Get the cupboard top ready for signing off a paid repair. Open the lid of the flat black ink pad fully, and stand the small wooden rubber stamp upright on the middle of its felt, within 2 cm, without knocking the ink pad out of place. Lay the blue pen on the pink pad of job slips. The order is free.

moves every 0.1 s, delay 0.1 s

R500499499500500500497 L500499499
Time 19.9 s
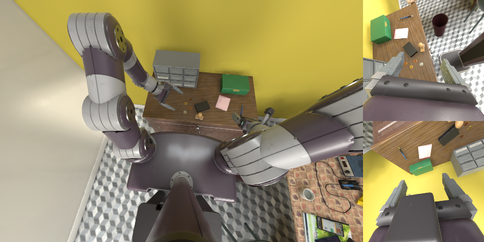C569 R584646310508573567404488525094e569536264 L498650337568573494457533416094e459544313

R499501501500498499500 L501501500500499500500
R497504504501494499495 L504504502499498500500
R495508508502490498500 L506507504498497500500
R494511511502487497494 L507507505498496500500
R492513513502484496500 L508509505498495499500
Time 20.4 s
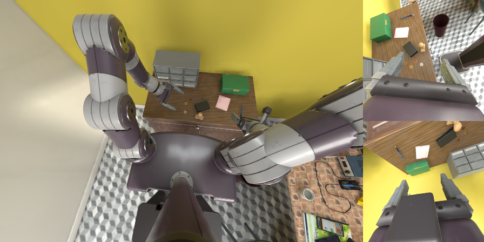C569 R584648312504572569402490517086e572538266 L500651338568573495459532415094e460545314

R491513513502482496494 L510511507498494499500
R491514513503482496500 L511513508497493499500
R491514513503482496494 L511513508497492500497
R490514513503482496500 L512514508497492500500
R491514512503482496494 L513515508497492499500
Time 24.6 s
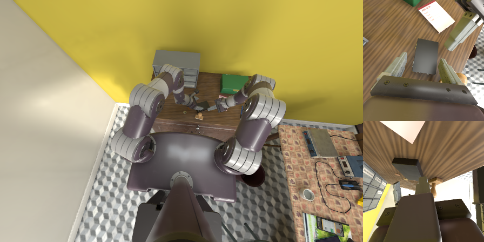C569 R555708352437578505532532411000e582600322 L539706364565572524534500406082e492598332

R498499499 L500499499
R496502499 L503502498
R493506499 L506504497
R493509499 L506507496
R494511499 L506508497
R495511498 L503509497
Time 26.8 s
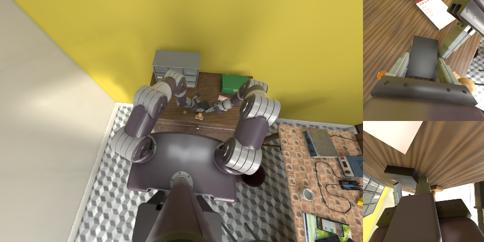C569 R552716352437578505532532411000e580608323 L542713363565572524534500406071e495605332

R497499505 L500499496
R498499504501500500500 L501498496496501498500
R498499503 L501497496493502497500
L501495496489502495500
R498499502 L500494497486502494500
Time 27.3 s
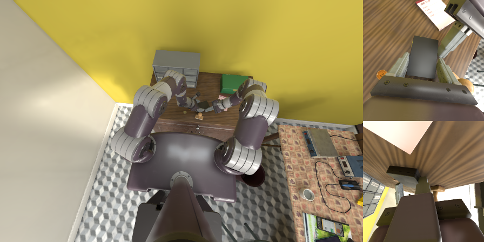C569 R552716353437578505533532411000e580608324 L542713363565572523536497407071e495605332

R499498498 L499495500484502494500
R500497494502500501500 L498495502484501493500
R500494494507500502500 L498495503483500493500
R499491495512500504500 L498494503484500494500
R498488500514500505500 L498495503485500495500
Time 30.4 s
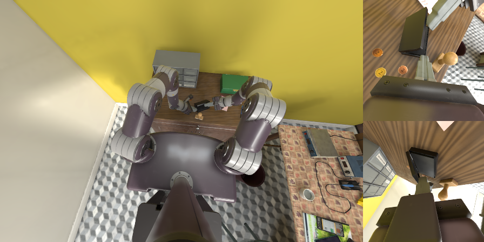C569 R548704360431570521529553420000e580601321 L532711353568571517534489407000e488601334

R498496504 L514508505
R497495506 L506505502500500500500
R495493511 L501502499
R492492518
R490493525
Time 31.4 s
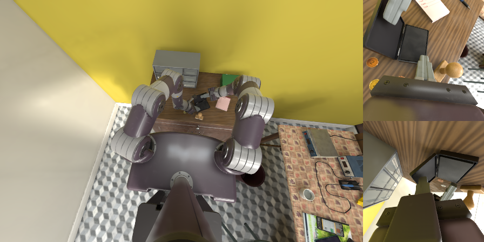C569 R542704378431570521529553420000e573606327 L538713355568571517534490407000e492604333

R495521511
R497519506
R499516502
R500512500
R500507499
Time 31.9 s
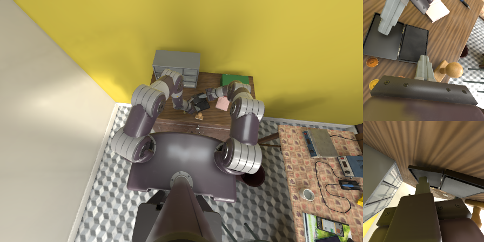C569 R540713383431570521529553420000e571619329 L538713355568571517534490407000e492604333

R500504498
R500502498500500500500
hold
hold
R502492498 L497492497
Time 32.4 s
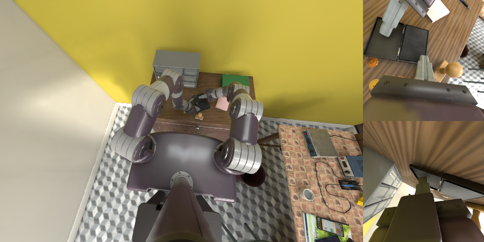C569 R540715384431569521529553421000e572621329 L538714355568571517534490406000e492605333

R505480497500500500516 L494480497499500500528
R508465496 L491464497500500500500
R512459493500499498515 L487456492500500500540
R523465487498498490500 L487458480503499501540
R534477482496497482503 L489467467505497501540
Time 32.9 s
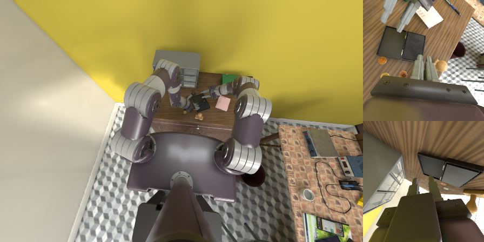C569 R545702381433571521531553421027e573608328 L534699352568571518535490407025e490592331

R541491478495496475500 L493482460506496501540
R544501475495495472503 L496496462507497501531
R547505475496493470500 L499508476
R549505475498492470503 L502515492e507516495
R551504475500490471500 L502512499500500500500e501512496
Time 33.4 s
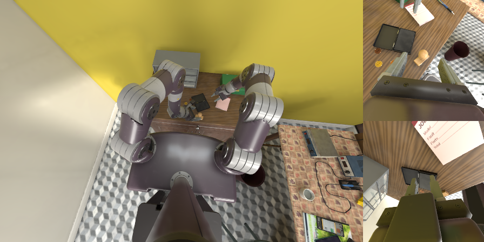C569 R567699371470595512556528422036e575589326 L532695338565571528539500408080e494584323

R551503474502489472504e501490496 Le500505497
R545501477504488476500
R539500479506488481500
R536500482507489484504
R536500483508488486500
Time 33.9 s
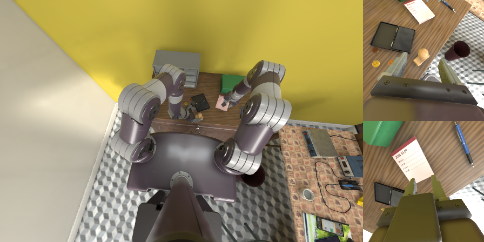C569 R591701359507598518577506437044e577582322 L532698337565571528539500408080e495588322

R537499484509487487500
R540499481511486487503
R543499478515484489500
R543501478516483491503
R539508483515484493500e530520475
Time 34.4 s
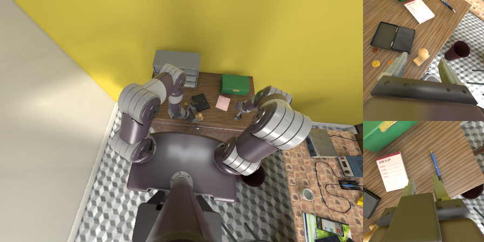C569 R612702351518589542591501459050e581589300 L532697337565571528539500408080e495588322

R530514489512488495500e532521489
R517518496507494497500
R506515500503498498500
R500507500
R498501498
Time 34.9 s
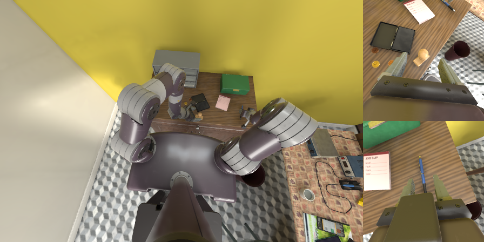C569 R622709348515581557596500473050e592599294 L532697337565571528539500408080e494587322

L498499499
hold
L502502501500500500492
L507508503
L512514505500500500487
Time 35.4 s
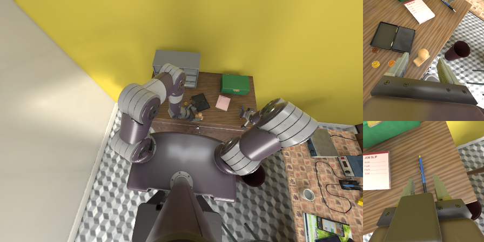C569 R622709348516581557596500473050e592599294 L533698338565571528539500408072e494587322

L516518506
L516519506500499500492
L514516505
L510511503
L504505501
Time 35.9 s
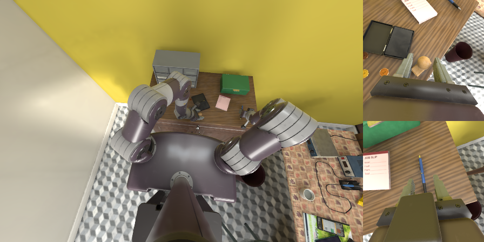C569 R622709347516581556596500473050e592599294 L541707341565571528540500408052e500596321

L500500500
hold
L499499499501500500460
L499499499501500500460
L499499499500500500460
L499499499500500500490
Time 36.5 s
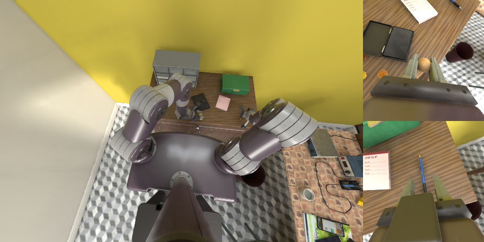C569 R622709348516581556596500473050e592599294 L542708342565571528540500408030e501598321

L499499500500500500490
L499499499500500500490
hold
L499499499
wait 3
L499490499
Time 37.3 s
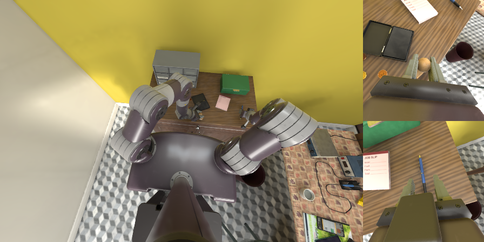C569 R622709348516581556596500473050e592599294 L542708342565571528540500408029e501598321

L499482502e494484495
L502477511500498500500
L505478522500495500500
L509485532500490500500
L510494538500486500500
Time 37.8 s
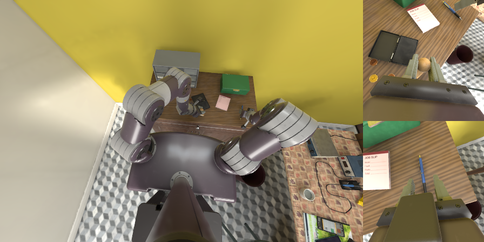C569 R622708348516581557596500473050e592599294 L543698348563571531544500410029e499590320

L510500538501485500500
L508504534501487500500
L505507526501491500500
L504509518
L502511510500498500500
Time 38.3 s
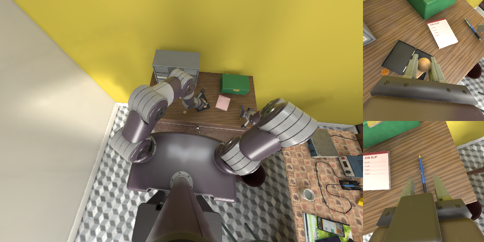C569 R622709347516581556596500473050e592599294 L548700364556571543561500421029e501593321

L500510504
L498506501
hold
hold
hold
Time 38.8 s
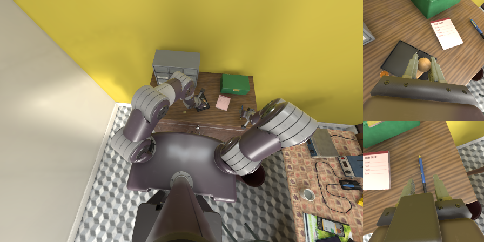C569 R622709347516581557596500473050e592599294 L548704368555571544562500422029e502598323

L499500499500500500529
hold
hold
hold
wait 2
R500505506500500500495 L494491495
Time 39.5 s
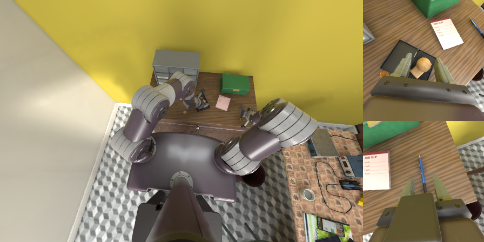C569 R622709347516581556596500473050e592599294 L548704368555571544563500422058e502598323

R501511512500499500491 L488482490
R500513512 L482472486
R500511509 L476467484500500500510
R499508504 L464471486
R499505501500499500497 L453481490500500500511
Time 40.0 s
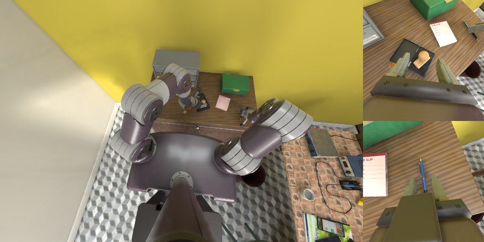C569 R623714353515581557597500474041e593605297 L540692362555571544563500422068e498586320

R498504500 L447489494
R499503500500500499462 L445493497500500500510
R499502500 L448495498
L454496498500500499505
L464496498
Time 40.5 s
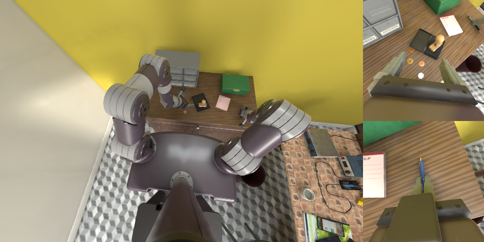C569 R623716353515581557597500474009e594607298 L514688360555571545563500422094e481579324

L475498499
L487499499
hold
hold
hold
hold
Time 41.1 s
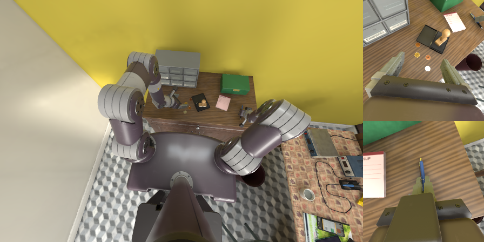C569 R623716353515581557597500474009e594607298 L505687360555570545563500422094e471578326

R499490500
R495480503
R481477512501498500500
R466483521501497501500
R456490528500495501500
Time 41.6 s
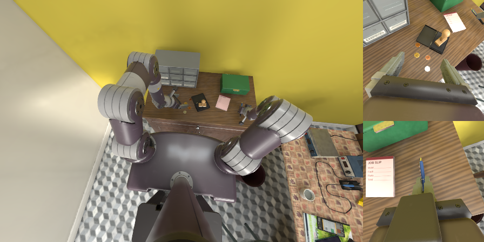C569 R618710357515581557597500476009e591602298 L505687359555570545563500422094e471578326

R452496531500494500500
R451500532500494500500
R455502529501495500500
R464506523
R473510516501498501500
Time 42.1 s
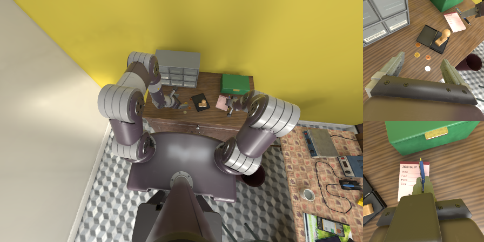C569 R595709372510581558599499484009e577602305 L505687359555570545563500422094e471577326

R485510508e492515503 Le500500501
R494510503500499500500
R498506500
hold
hold
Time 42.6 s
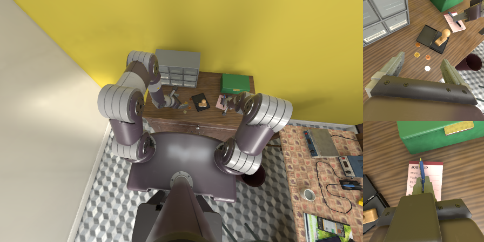C569 R589713375508581558599500486009e573608307 L505686359555570545563500422094e471577326

hold
R500499499500500500513
hold
hold
R499499499
R499495498500500500509 L499499499
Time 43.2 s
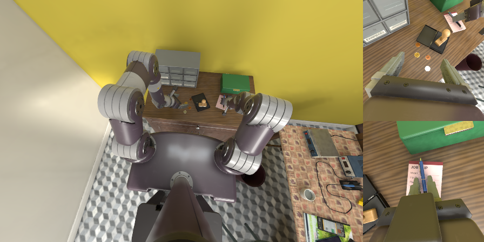C569 R589713375508581558599500486022e573608307 L505686359555570545563500422094e471577326

R499487497
R499477494500500500518
R498468492e499468496 Le500500499
R497461488500500500521
R497456485
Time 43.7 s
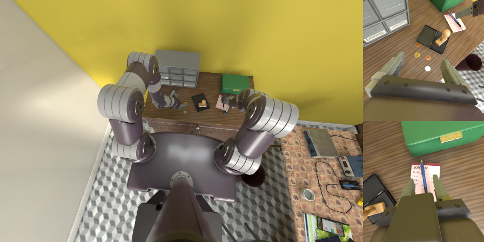C569 R589704373508581558599500485063e572601305 L505687359555570545563500422094e471578326

R497458484500500500517
R497461486
R498469488500500500507
R498477491
R499485495
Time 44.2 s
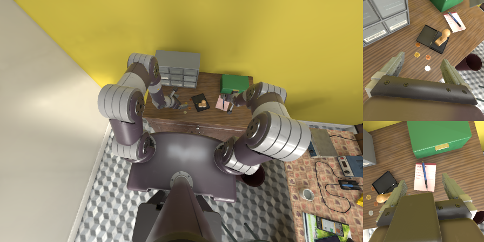C569 R588686366509581558599500485094e571582298 L505688359555570545563500422094e471579326

hold
R500498499
hold
hold
hold
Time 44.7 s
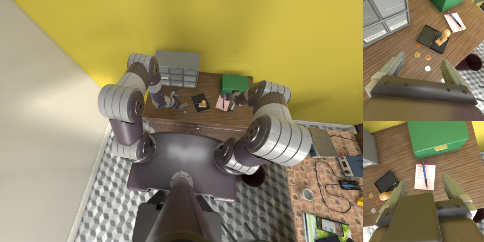C569 R588683365509581558599500485094e570578297 L505688359555570545563500422094e471579326

hold
hold
hold
hold
hold
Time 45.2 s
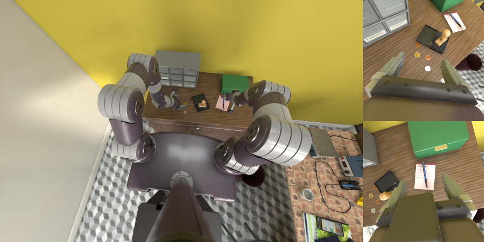C569 R588683365509581558599500485094e570578297 L505688359555570545563500422094e471579326

done
